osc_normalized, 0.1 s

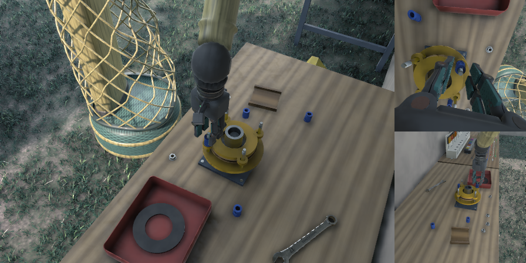R 556 -741 150, 0 0 -100, -87 49 0, 36. Camera 627 -1288 815, -12 63 -77, 98 18 0

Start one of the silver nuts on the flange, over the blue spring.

[-0.052, -0.001, 0.045, 0.000, -0.001, 0.147, 0.36]
